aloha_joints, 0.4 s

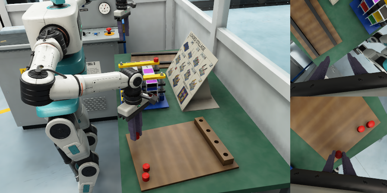R joints 94 94 -109 120 -98 77 75, 316 -441 887, 0 0 -100, -75 -66 0, 25. L joints 105 71 -92 118 100 -98 14, 380 320 1037, 0 0 -100, -56 -83 0, 68. Torso joints 398. Base. Camera 232 -1161 1539, 15 83 -55, 98 -20 -4
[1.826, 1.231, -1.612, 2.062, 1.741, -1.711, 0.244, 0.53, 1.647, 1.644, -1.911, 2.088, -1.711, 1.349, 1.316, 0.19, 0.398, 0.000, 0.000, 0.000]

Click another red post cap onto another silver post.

[1.828, 1.231, -1.613, 2.062, 1.741, -1.711, 0.244, 0.53, 1.727, 1.474, -1.901, 2.096, -1.649, 1.411, 1.439, 0.00, 0.398, 0.000, 0.000, 0.000]
